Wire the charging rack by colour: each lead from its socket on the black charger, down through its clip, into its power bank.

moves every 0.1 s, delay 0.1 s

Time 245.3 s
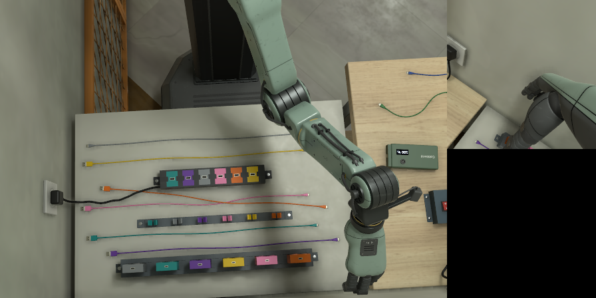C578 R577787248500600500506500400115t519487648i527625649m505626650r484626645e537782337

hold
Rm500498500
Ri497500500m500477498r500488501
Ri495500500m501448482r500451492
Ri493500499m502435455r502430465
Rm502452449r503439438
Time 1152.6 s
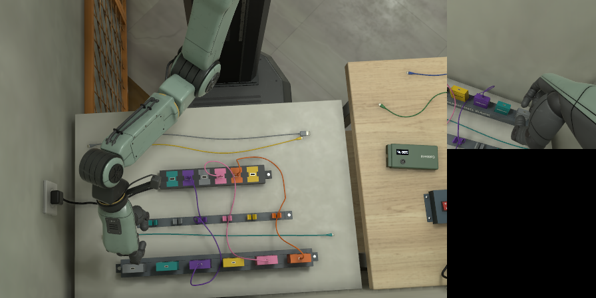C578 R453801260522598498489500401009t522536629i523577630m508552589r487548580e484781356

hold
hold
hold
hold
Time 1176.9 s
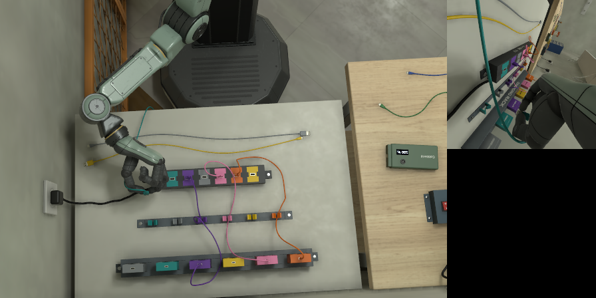C578 R450827285501534406599510505001t522540630i525567631m508554577r487551568e475809400

R500501499 B529500500
B539500500
B541500500
B536500500
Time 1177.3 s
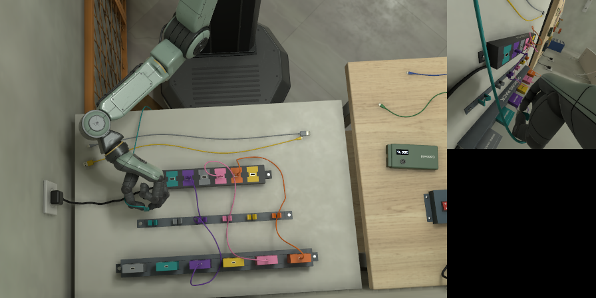C578 R451828269501534406599510505001t522540630i525567631m508554577r487551568e476809385

B525500500
B511500500
hold
hold
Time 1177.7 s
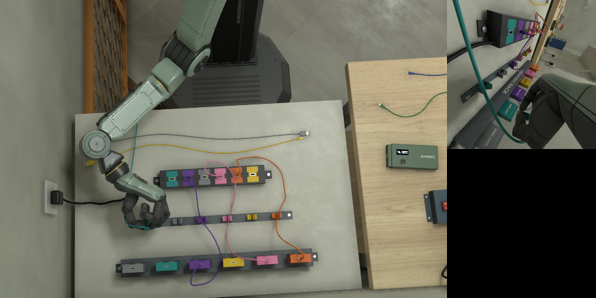C578 R451828263501534406599510505001t522540630i525567631m508554577r487551568e476809378

hold
hold
hold
hold
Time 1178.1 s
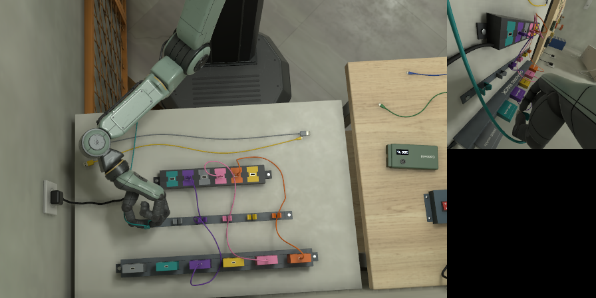C578 R451828263501534406599510505001t522540630i525567631m508554577r487551568e476809379

hold
hold
hold
hold
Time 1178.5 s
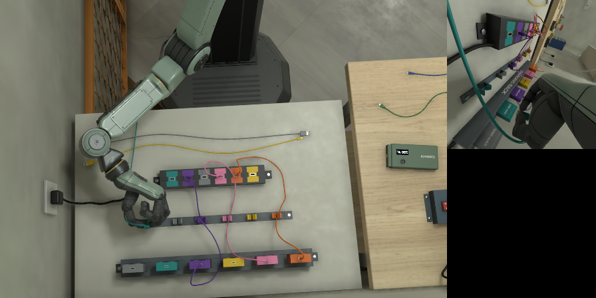C578 R451828263501534406599510505001t522540630i525567631m508554577r487551568e476809378

hold
hold
hold
R499500499501502499500
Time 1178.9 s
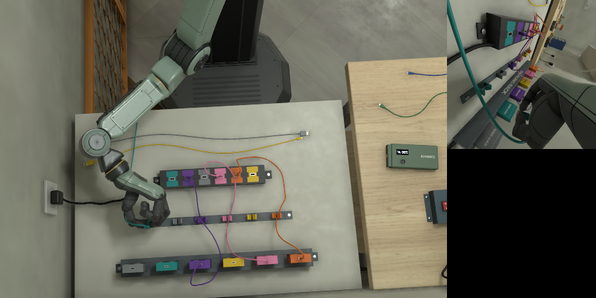C578 R451828263501534406599510505001t522540630i525567631m508554577r487551568e476809378

R498500498503505497500
R497500497505509494500
R496500497506512492500
R495500497507513491500
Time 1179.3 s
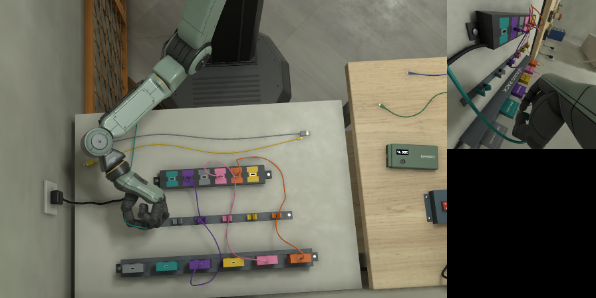C578 R449828262493541409600501492001t522540630i525567631m508554577r487551568e478810380

R494500496507514491500
R494499496507515490500
R495499497506515490500
R495500498506515490500
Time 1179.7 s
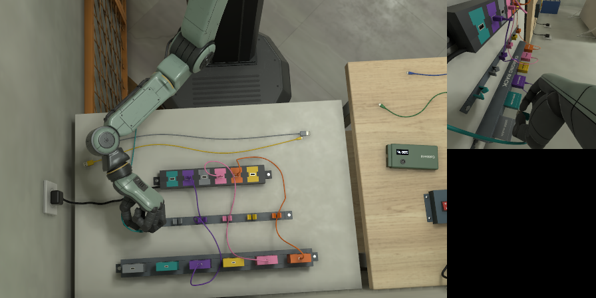C578 R446829261480552417595489470001t522540630i525567631m508554577r487551568e480811381

R495501498506515489500
R495501497505514489500
R494501497505514490500
R494501497505515490500
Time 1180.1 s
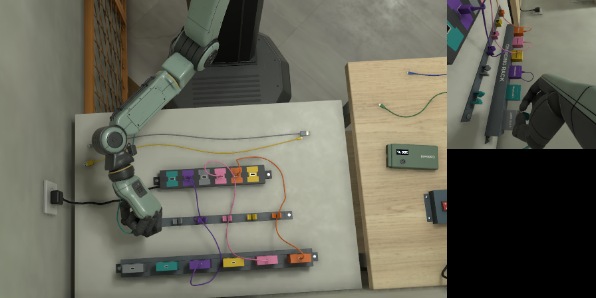C578 R443830260472565429581476446001t522540630i525567631m508554577r487551568e483812382

R494501497505515490500
R495502498505515490500
R495502498504515489500
R494503498503515489500
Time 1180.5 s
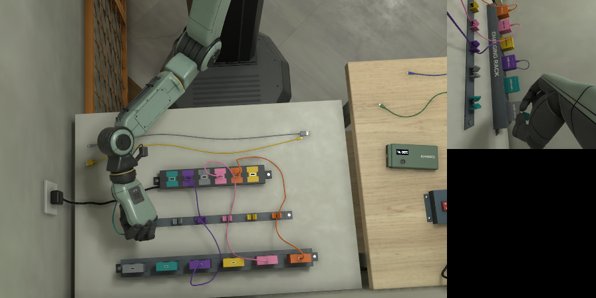C578 R441831260468573440564469429001t522540630i525567631m508554577r487551568e484812382

R494503498503516490500
R495503498503516490500
R495502498503515490500t500508497i501493497
R494503498503515489500t500506497i501495497
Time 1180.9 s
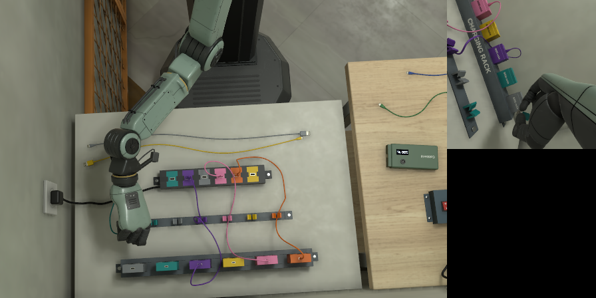C578 R438833259468581451540465415001t522540630i524567631m508554577r487551568e486812382

R494503498502516489500
R495504498501516490500t501506497
R495504498501515490500t501507496i501494497
R495504499501515489500t501507497
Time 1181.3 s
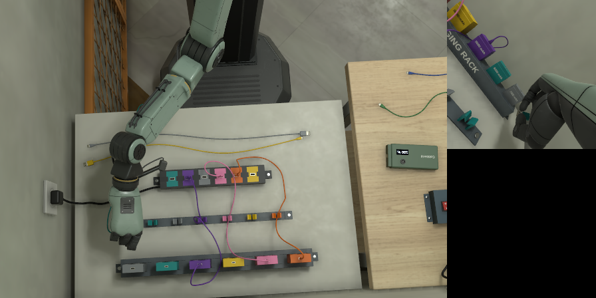C578 R435835259473588461509462408001t522540630i525567631m508554577r487551568e487812381

R495504498500516489500
R495504498500516490500t501506497i501495498
R495504499500516490500t501507496i501494497
R496505499500516490500t501508496i501493497m500500499
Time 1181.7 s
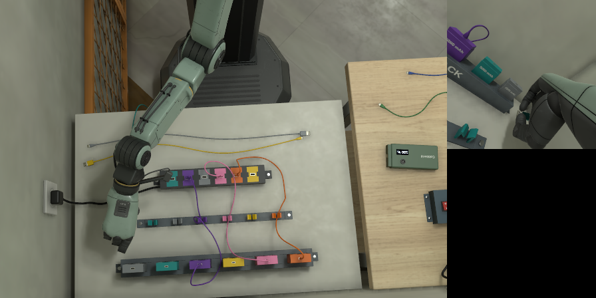C578 R433837258478592467483463409001t522540630i525567631m508554577r487551568e487812380

R496505498500516490500i501494497r500501499
R495505498500516490500t502508496i501493496
R495504498500516490500t502509496
R496504498499517491500t502510495i502492495
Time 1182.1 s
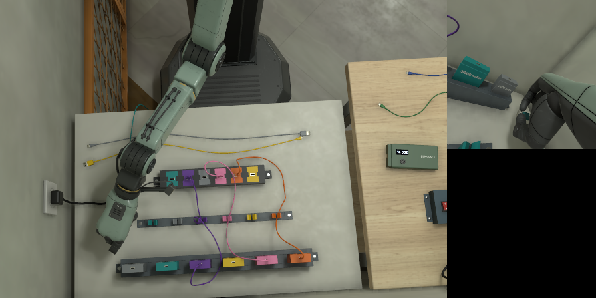C578 R431839258485595471456468416001t522540630i524567631m508554576r486552567e487811377

R496505499499517492500t502511495i502491495
R497505499499517492500t502510495i502492496
R497504499499517492500t502511494i501491495
R497505499499517492500
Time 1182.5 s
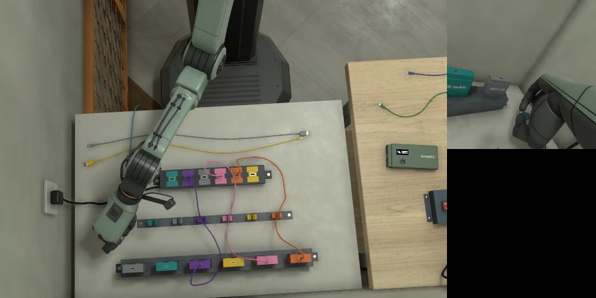C578 R430841257490596473432474432001t522540630i525567631m508554576r486552567e488810374

R497505499498517492500
R497505499498517492500t502511495
R497505499498518493500t502512494
R498506498498518493500
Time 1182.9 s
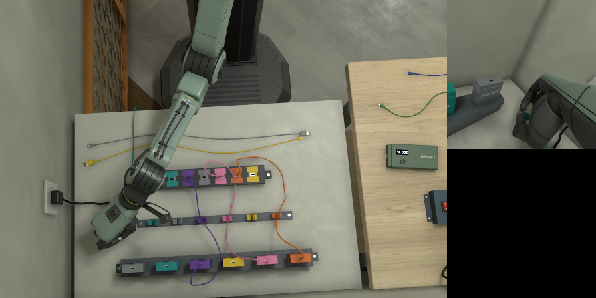C578 R429844257495596471411482457001t522540630i525567631m508554576r486552567e488808370

R499507498498517493500
R499506498498517494500
R499506498497518494500
R499506498497518494500
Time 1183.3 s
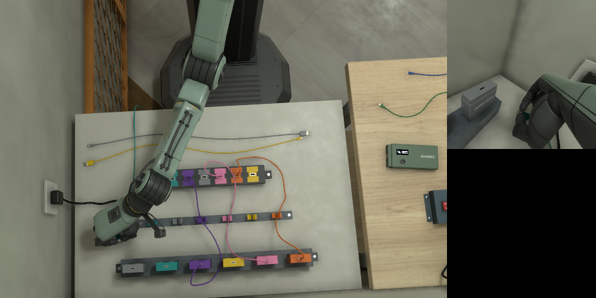C578 R428847256496595468403490480001t522540630i525567631m508554576r486552567e488806365

R499506498497518494500
R499506498497518495500
R499505498497517496500
R499506498497514496500
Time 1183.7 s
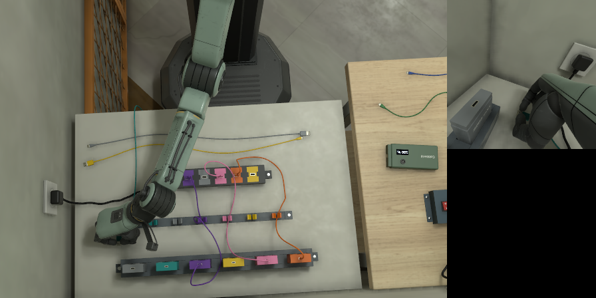C578 R428850255495593464401498510001t522540630i525567631m508554576r486552567e488802359

R499506498498511497500t502510495i502492496
R499506498499506499500t501508496i501495497
R499506496500502500500t502507497i501495498
R500508495t501507497r500499501
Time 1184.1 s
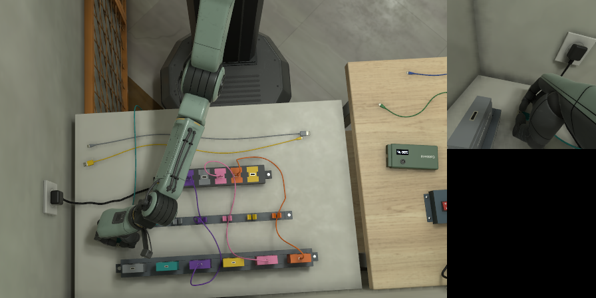C578 R427852253493593463402500518001t522540630i525567631m508554576r486552567e487800355

R500508495m500500501
R499507496
R499506496
R499505497
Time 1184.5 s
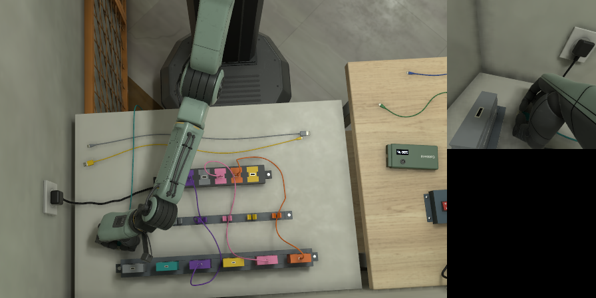C578 R427856251493593463402500518001t522541630i525567632m508554577r487551568e487798353

R500503498
hold
Rt502508496i501493496
Rm500500499
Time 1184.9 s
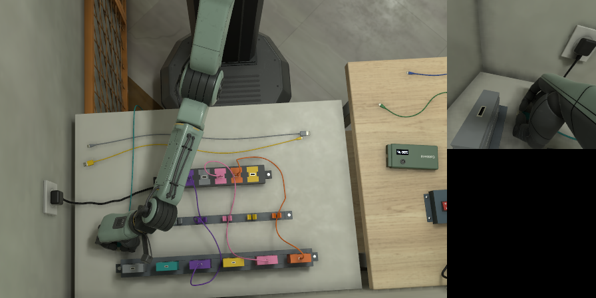C578 R427856251493593463402500518001t522541629i524567632m508554577r487551568e487798352

Rt502509495i501492495
Rt501507497i501493497
Rt500502499i500498499m500500501
Rt500499500i500501500m500500501
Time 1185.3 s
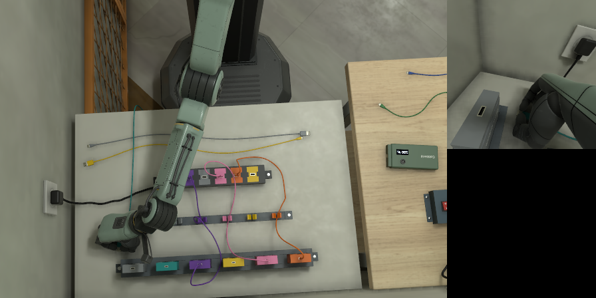C578 R427856251493593463402500518001t522541629i524567632m508554576r487551568e487798352

hold
Rt500498500i500502500
Rt500498500
Rt500497500i499505500m500499503r500499503
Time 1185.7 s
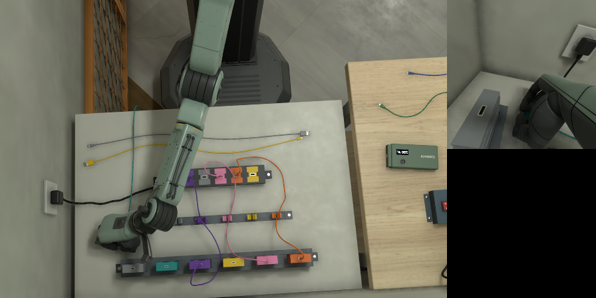C578 R427856251493593463402500518003t522539629i524569632m508554577r487551568e487798352

Rt500494500i499508499m500499507r500499506
Rt500495500m500500507r500497508
Rt500498500m500500507r500498507
Rt500501500m500500506r500499505
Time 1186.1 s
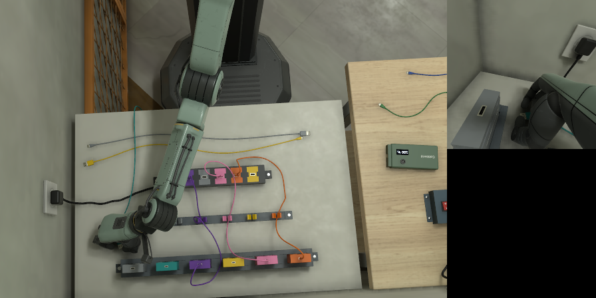C578 R427856251493593463402500518011t522534629i523577631m508553584r487548576e487798352

Rm500499505r500500503
Rm500500502r500500502
R500499500m500500501
R501498501m500500501
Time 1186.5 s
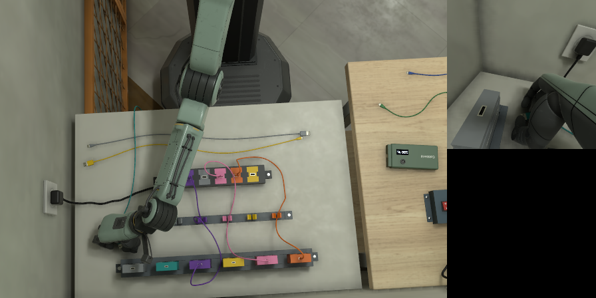C578 R427856251493593463402500518010t522536629i523577631m508553589r487548579e487798352

R503495504499499500500
R506492508497497500500
R508493511496495501500
R508495511497495501500
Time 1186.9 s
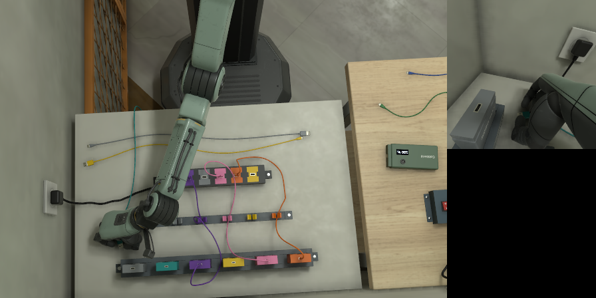C578 R429853255494591459401500513010t522536629i523577631m508552589r487548579e488803359

R505497507498497500500
hold
hold
hold
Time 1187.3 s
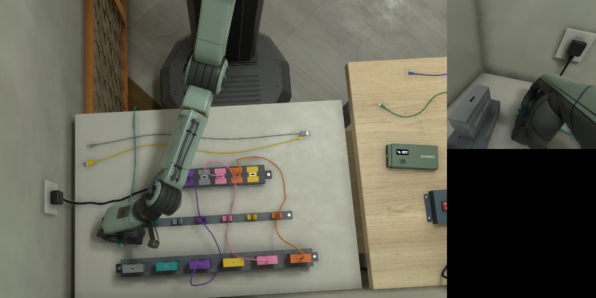C578 R430853255495591458401500511010t522536629i523577631m508552589r487548579e489805362

R499501500500496500500
R497501500500491500500
R495501501500485500500
R493502501500480500500
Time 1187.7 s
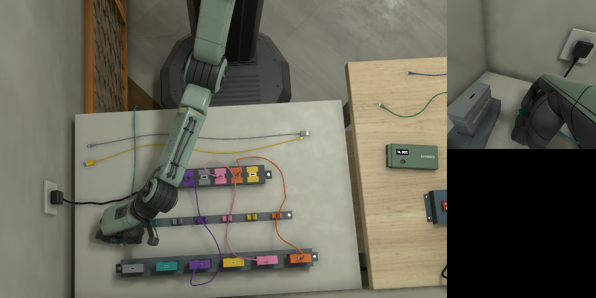C578 R429853255501591458400500498010t522536629i523577631m508552589r487548579e488806365

R493504501500479500500
R493503500499480500500
R495504500499486500500
R498506501499492500500
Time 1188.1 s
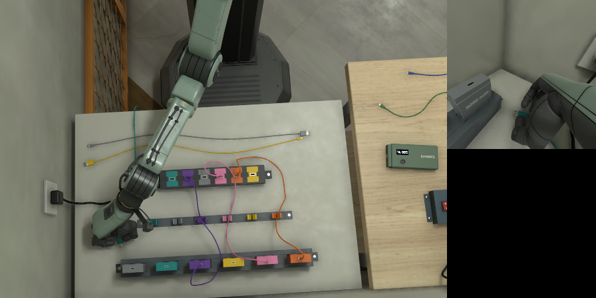C578 R427855255513591460405500470010t522536629i523577631m508552589r487548579e485807369

R499508501500496500500
R500508500
R500506499
R501505500
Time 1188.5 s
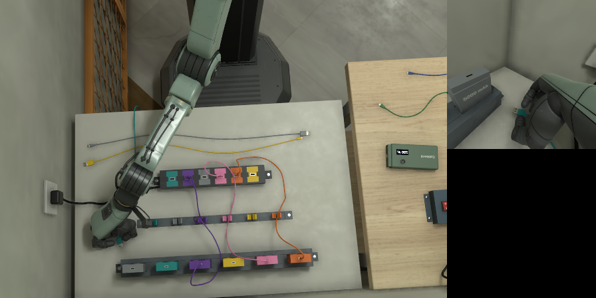C578 R427857256514591460406500466009t522536628i523577631m508552589r487548579e484807369

hold
R500505500
hold
Rt500500501
Rt500501501i500498500
Rt500504500i501495500
R501504500
Ri500495500
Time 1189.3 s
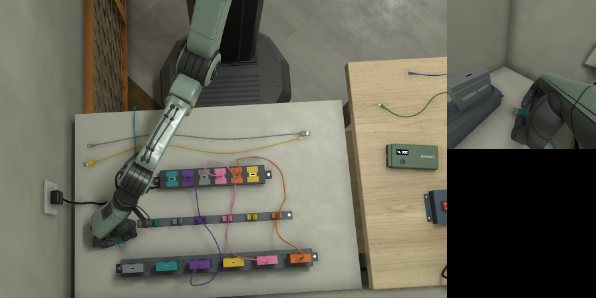C578 R427857256514591460406500467006t523538628i524574631m508552589r487548579e484807369

Ri500495500
Rt499501501i500495500
Rt499498501i500500501
Rt499500499i500498498m500500499
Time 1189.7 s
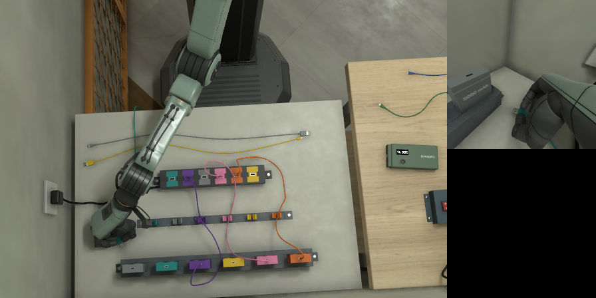C578 R427857256514591460406500467002t523540628i524569631m508552589r487548579e484807369

Rt500504498i501495497m500500496r500500497
Rt500507497i501493496r500500496
Rm500500496
Rt500508498i501492497m500500496r500500496
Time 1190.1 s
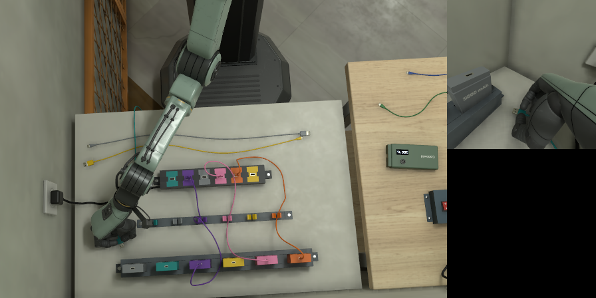C578 R427857255514591460406500467002t523540627i524569630m508552585r487548576e484807369

Rm500500496
Rm500500496r500500497
Rm500500496r500501497
hold
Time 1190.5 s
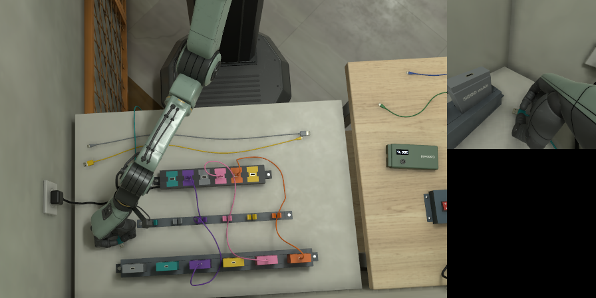C578 R427857256514591460406500467001t523540628i524569631m508552581r487548573e484807370

Rm500500497r500501497
hold
Rm500501497r500501498
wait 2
Rt501508497r500502499
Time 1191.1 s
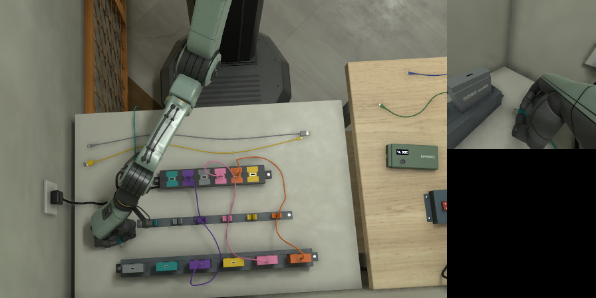C578 R427857256514591460406500467002t523540628i524569631m508553576r487550569e484807370

R500502500
R500498501
R500493501
R501485501500498501500t500505498i501494497m500501500
R501479502500494502500t500503499i501496498
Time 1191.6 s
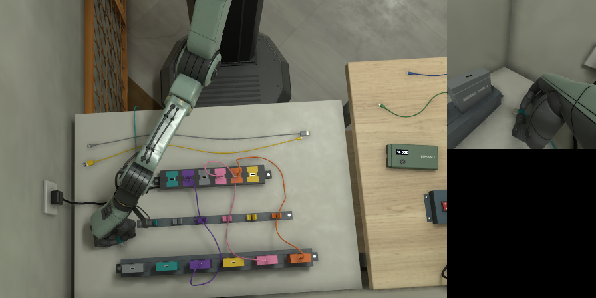C578 R427855256514591460406500466002t523540628i524569631m508554576r487552568e484808370

R502477503499489505500
R503476503499484508500m500500501
R504478504499480510500
R506480506498479511500t501505498i501495497
